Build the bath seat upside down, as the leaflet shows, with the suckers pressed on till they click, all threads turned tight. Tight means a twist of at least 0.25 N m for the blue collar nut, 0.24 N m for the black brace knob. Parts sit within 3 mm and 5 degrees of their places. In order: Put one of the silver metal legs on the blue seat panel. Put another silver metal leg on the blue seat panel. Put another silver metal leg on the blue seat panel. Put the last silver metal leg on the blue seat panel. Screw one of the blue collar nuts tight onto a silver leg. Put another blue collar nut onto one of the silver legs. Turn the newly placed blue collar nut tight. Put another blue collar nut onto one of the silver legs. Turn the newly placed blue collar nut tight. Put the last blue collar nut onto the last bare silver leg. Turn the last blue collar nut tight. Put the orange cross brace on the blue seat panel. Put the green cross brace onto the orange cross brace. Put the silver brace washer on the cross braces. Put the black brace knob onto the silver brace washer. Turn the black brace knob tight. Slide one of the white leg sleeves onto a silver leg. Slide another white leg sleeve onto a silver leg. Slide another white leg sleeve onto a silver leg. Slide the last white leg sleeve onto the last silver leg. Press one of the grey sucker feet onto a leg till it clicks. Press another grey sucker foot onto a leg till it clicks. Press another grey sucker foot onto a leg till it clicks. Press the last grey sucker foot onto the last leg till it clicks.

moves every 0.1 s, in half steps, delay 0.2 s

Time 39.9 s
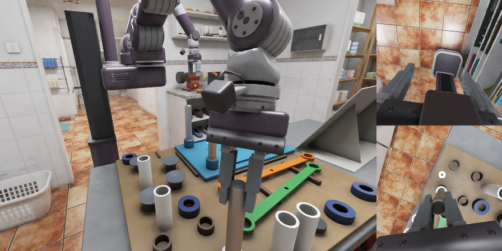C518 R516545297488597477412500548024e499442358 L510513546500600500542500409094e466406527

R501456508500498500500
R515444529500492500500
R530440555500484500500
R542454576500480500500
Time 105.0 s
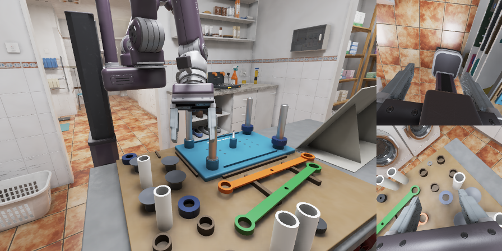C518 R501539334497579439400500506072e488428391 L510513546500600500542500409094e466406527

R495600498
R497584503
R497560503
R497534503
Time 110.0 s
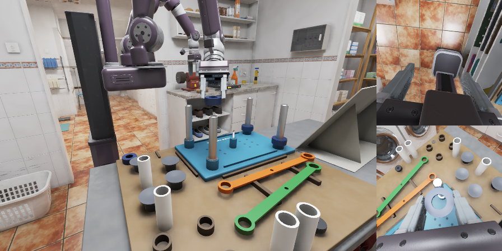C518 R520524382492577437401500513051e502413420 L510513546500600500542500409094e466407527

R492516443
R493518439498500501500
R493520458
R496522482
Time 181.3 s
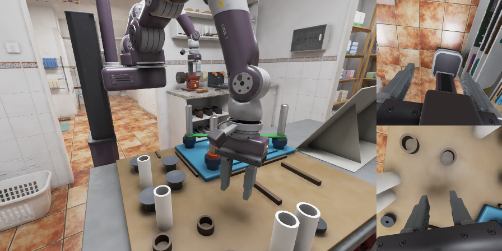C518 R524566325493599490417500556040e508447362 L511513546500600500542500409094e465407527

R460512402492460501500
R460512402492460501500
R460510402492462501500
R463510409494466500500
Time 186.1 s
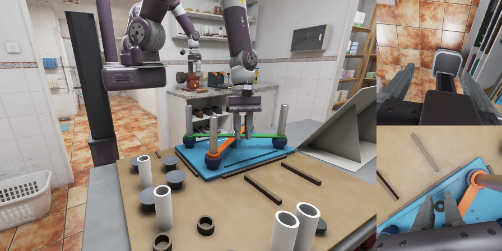C518 R542553377500598479400500499022e518431398 L511513546500600500542500409094e465407527

R502484599
R500494583503498501500
R499508556
R500512530
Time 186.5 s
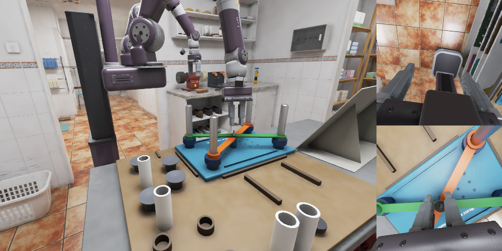C518 R543549399501598478400501497022e518427414 L510513546500600500542500409094e465407527

R500506511
R499500503500500500500
hold
hold
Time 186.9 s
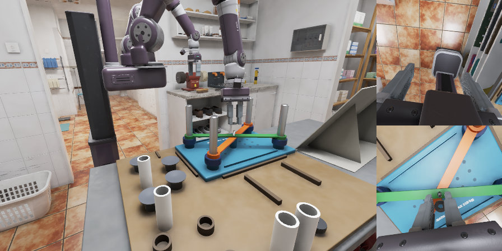C518 R544551404501598479400500497022e519428419 L511513546500600500542500409094e465407527

R498510490
R500520481
R498520484
R498514490
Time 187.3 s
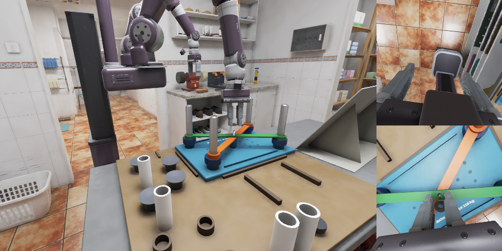C518 R544553403500598479400500497022e520429418 L510513546500600500542500409094e465407527

R499512496
R498512501
R498512501
R498512501
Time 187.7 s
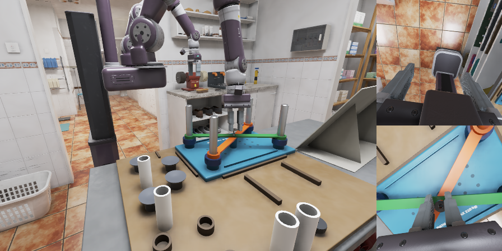C518 R544557401500598479400500497022e521433416 L510513546500600500542500409094e465407527

R498514501
R498512501
R498508501
R500504500
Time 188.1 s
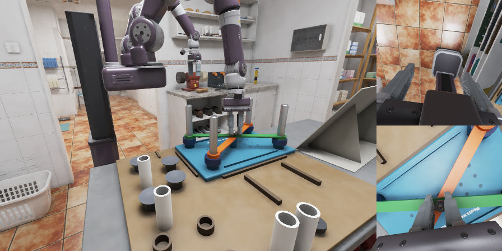C518 R544560401501598479400500497022e522436416 L511513546500600500542500409094e465407527

R497502499
hold
hold
hold
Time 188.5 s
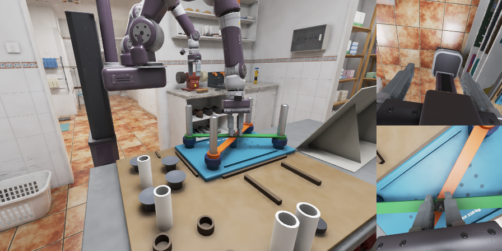C518 R544561401501598479400500497022e522438416 L510513546500600500542500409094e465407527

hold
hold
R497500499
hold
hold
R498500501500500500533
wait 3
R497490499
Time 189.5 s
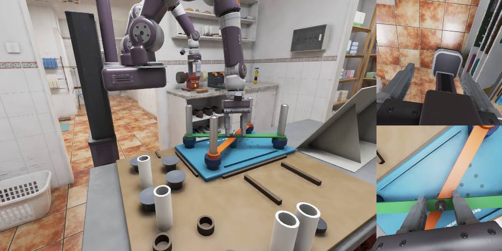C518 R544561401501598479400500497055e522438416 L510513546500600500542500409094e465407527

R497468497
R504464475499498498500
R513482436500496500500
R522502407500496500500
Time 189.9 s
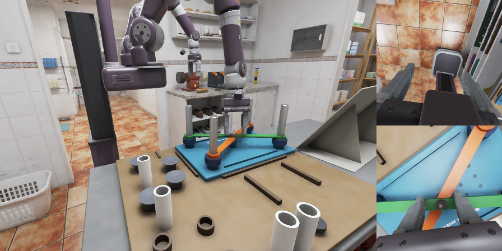C518 R544558401501598479400500497055e521435416 L511513546500600500542500409094e465407527

R526514395500494500500
R527518392498494501500
R525518393497494499500
R526518395497494499500
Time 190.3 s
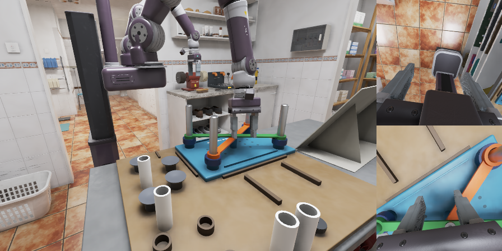C518 R548558383502598480400500493055e524435403 L510513546500600500542500409094e465407527

R526518395497492499500
R525518393499492498500
R529518392499494498500
R529518392497494499500
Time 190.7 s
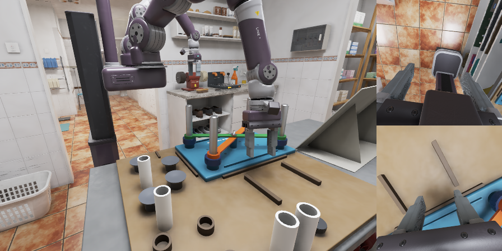C518 R553563360502598480401500488055e526443387 L511513546500600500542500409094e465407527

R527518392497492499500
R526518395497492499500
R525518398497494497500
R522514413497496497500
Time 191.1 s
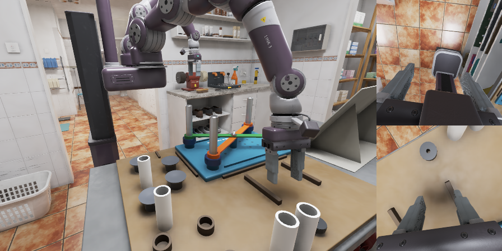C518 R559568337503598480401499483055e525454375 L511513546500600500542500409094e465407527

R516510437497496499500
R509506461
hold
hold
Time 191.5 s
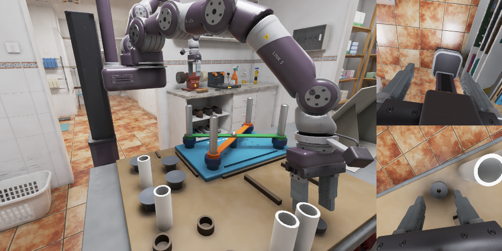C518 R563571320504598480402500480055e522470368 L511513546500600500542500409094e465407527

R498496501499500498500
hold
hold
R497512503
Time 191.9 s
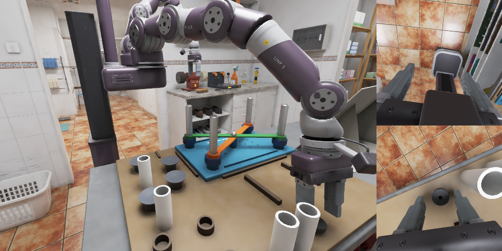C518 R564572316504598480402500479055e522473368 L511513546500600500542500409094e465407527

R495524504
R495526504
R496522501499500498500
R496514501
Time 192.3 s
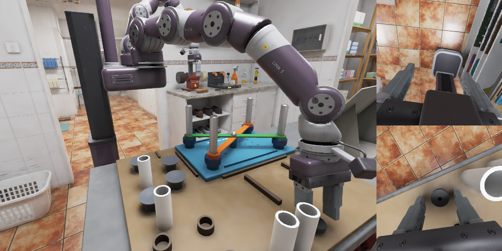C518 R564575317504598480402500479055e522476368 L511513546500600500542500409094e465407527

R498508501
hold
hold
R496498501
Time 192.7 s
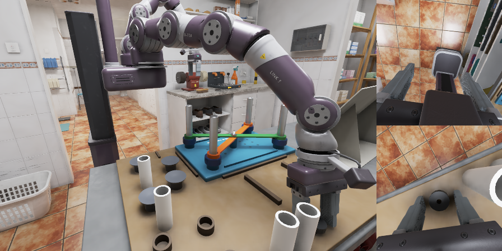C518 R564579317505598480402500479055e521480368 L511513546500600500542500409094e465407527

hold
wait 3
R497494503
hold
R498496501
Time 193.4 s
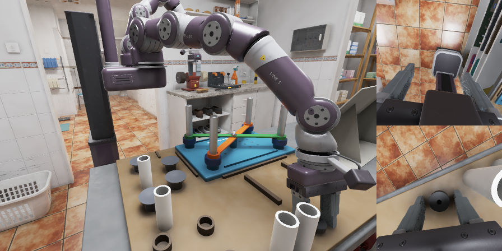C518 R564579317505598480402500479055e521480368 L511513546500600500542500409094e465407527

hold
hold
R496498501500500500460
R496498501500500500460
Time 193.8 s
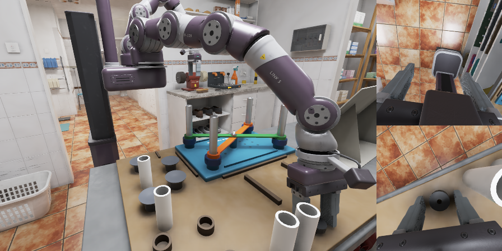C518 R564579317505598480402500479055e521479368 L511513546500600500542500409094e465407527

R497496503500500500460
R499496503500500500490
R497486503500500500490
R496466506500500500490
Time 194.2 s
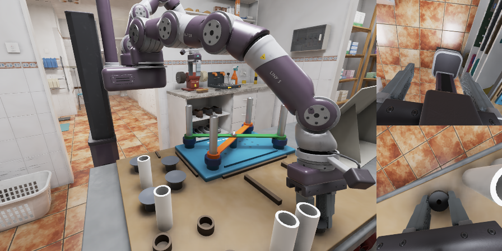C518 R564579317505598480402500479035e521479368 L511513546500600500542500409094e465407527

R492448524
R483442559500500500500
R476446587
R471460602
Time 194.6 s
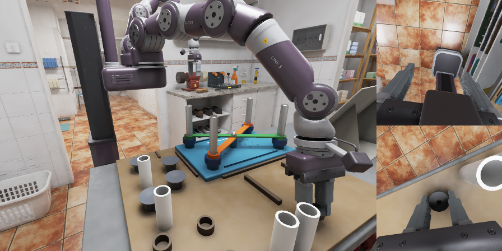C518 R563571321505598479402501479035e522470368 L511513546500600500542500409094e465407527

R470470606
R470474606
R470474606
R471476608
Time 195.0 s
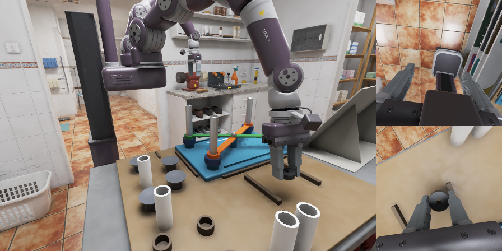C518 R558563342506598479402501479035e524449377 L511513546500600500542500409094e465407527

R469476609
R469474609
R469474609
R468476607
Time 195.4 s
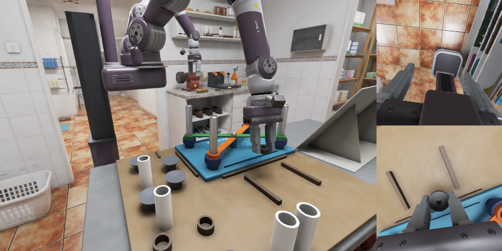C518 R553558365505598479402501479035e524438389 L511513546500600500542500409094e465407527

R468476607
R468476607
R472478604
R473480601
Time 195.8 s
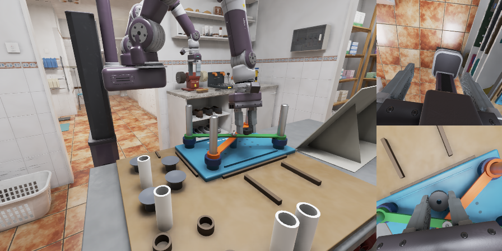C518 R548552388506598479402501479035e520431406 L511513546500600500542500409094e465407527

R476488585
R481504558
R490510531
R496506512
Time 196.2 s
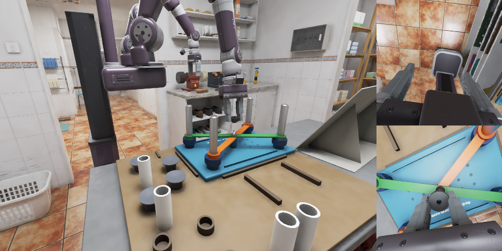C518 R543549408506598479402501479035e516426420 L510513546500600500542500409094e465407527

hold
hold
hold
R502508487
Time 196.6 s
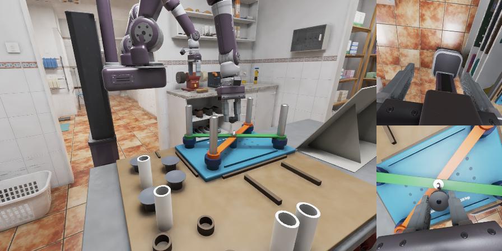C518 R542550410505598480402501479035e516427423 L511513546500600500542500409094e465407527

R505518473
R505522473
R504518482
R501514491
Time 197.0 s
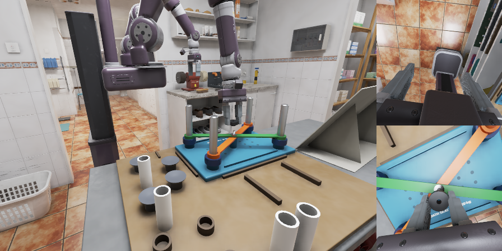C518 R543553407505598480402500479035e517429420 L510513546500600500542500409094e465407527

R497514499
R498514501
R498514501
R500510500
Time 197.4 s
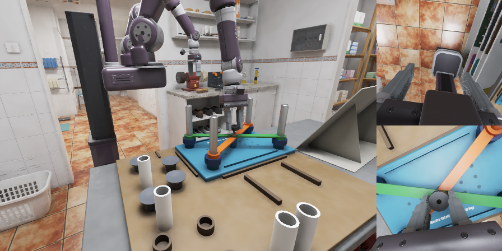C518 R544557405505598479402500479035e519433419 L510513546500600500542500409094e465407527

R498504501500502500500
R500500500500516500500
R498500501499530498500
R498500501499536498500
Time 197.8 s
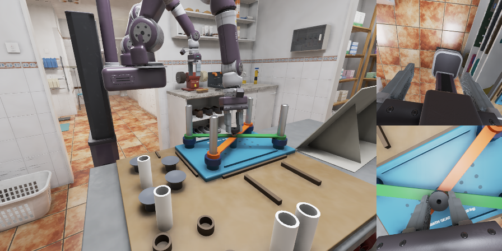C518 R544559405504598479402500481035e520436419 L511513546500600500542500409094e465407527

R498500501500534500500
R498500501500520500500
hold
hold
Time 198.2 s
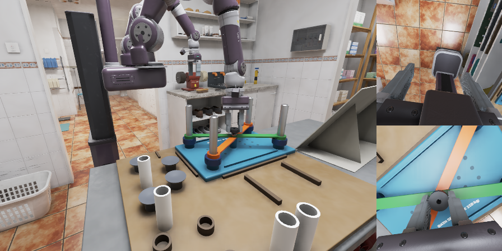C518 R544559405499598479400500505035e522436419 L511513546500600500542500409094e465407527

hold
R498500501500502500510
R498500501500502500505
hold
hold
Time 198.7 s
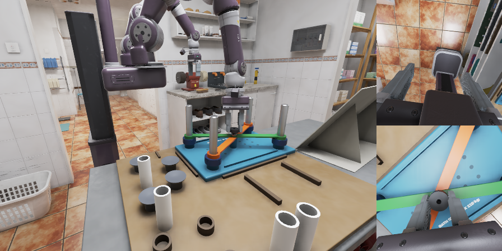C518 R544559405499598479400500506035e522436419 L510513546500600500542500409094e465407527

R497498499502500499500
R497498499513498500500
R496500501523498498500
R498500501523500498500
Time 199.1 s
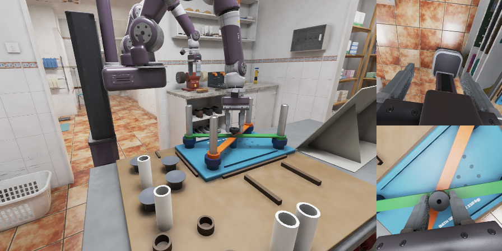C518 R544559405499598479400500507040e522436419 L511513546500600500542500409094e465407527

R500500500519500500500
R501500502517500500500
R496500501512500498500
R496500499
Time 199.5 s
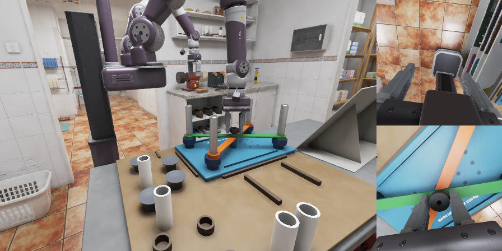C518 R544560405499600495400500506040e528433411 L510513546500600500542500409094e465407527

R492498501
R489498504
R489498500
R490498489
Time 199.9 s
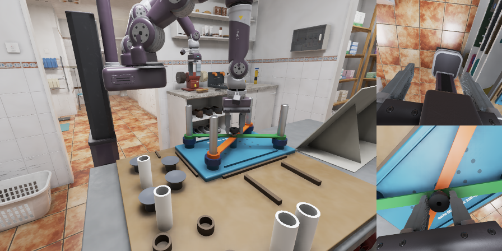C518 R543560405500600500400500506040e532433408 L511513546500600500542500409094e465407527

R491498480501500502500
R492498477
R496498482
R507498491
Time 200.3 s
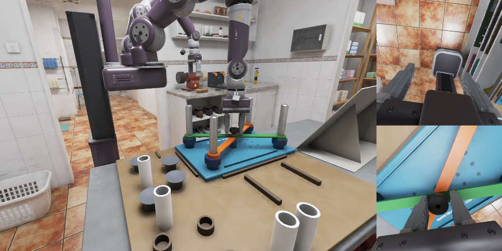C518 R543560403500600500400500506041e531432406 L511513546500600500542500409094e465407527

R515498505
R513498523
R507498536
R506498540
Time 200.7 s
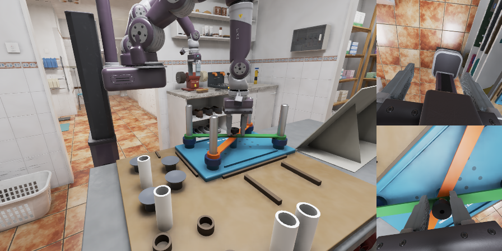C518 R544560401499600500400499506040e531433405 L510513546500600500542500409094e465407527

R501498533
R490498519
R483498500
R484498478
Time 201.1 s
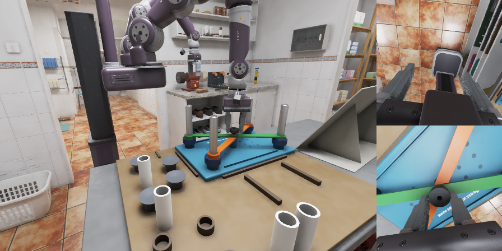C518 R544560408499600500400499506040e532433411 L510513546500600500542500409094e465407527

R490498465
R490498461
R497498467
R508498482
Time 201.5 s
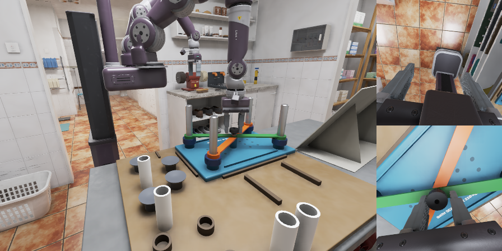C518 R543560405500600500400500506040e531433408 L511513546500600500542500409094e465407527

R513498502
R510498522
R507498536
R507498542
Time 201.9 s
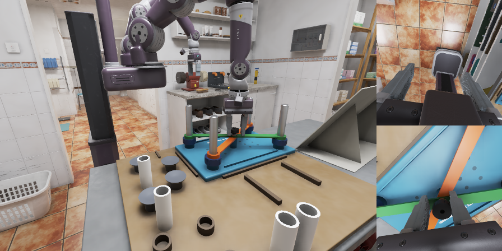C518 R544560401499600500400499506040e531433405 L510513546500600500542500409094e465407527

R501498533
R490498519
R482498498
R484498478
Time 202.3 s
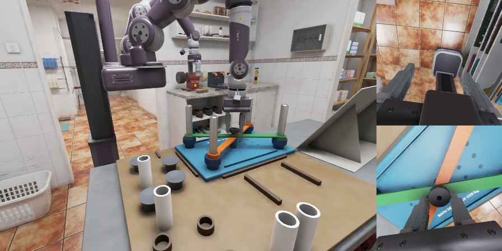C518 R544560408499600500400499506040e532433411 L510513546500600500542500409094e465407527

R490498465
R490498461
R495498468
R508498482
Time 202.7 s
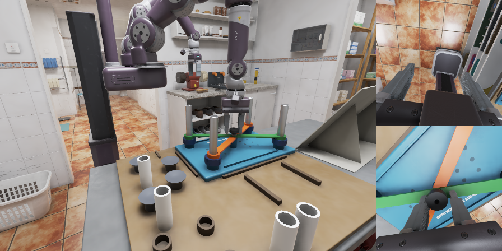C518 R543560405500600500400500506041e531433408 L511513546500600500542500409094e465407527

R516498503
R511498524
R507498536
R508498540
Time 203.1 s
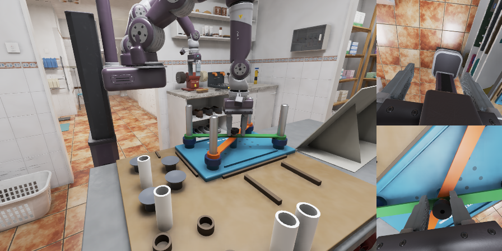C518 R544560401499600500400499506041e531433405 L510513546500600500542500409094e465407527

R501498533
R490498519
R481498500
R484498478
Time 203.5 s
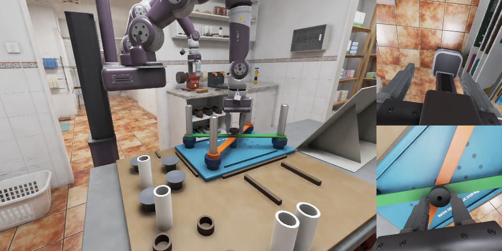C518 R544560408499600500400499506040e532433411 L510513546500600500542500409094e465407527

R490498465
R490498461
R495498468
R507498483
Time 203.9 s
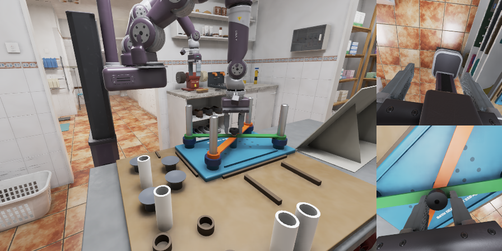C518 R543560405500600500400500506041e531433408 L511513546500600500542500409094e465407527

R515498501
R512498521
R507498536
R507498542
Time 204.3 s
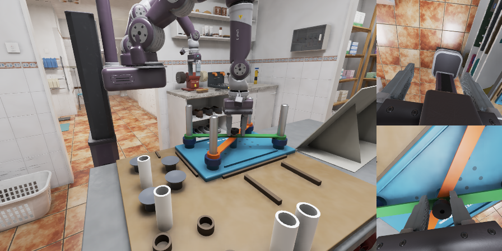C518 R544561401499600500400499506041e531434405 L510513546500600500542500409094e465407527

R506498534
R506498517
R504496505
hold
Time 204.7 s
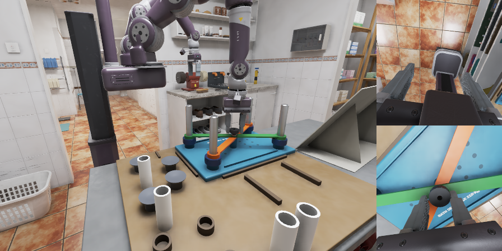C518 R545561408499600500400499506041e532434411 L510513546500600500542500409094e465407527

hold
R492498501
R482498498
R482498485
